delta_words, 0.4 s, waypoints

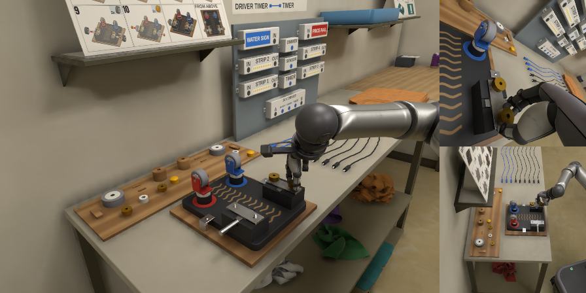R 151 350 574, 0 100 0, 8 0 100, 18, tips 12 24 104, 21 54 106, 5 54 105, -8 36 47. Base. Camera 426, -2 40 92, 100 5 0

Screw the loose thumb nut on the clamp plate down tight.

R left 1 tipaway 0 open 4t500498500i500502500m500502500r500500500 B500500500
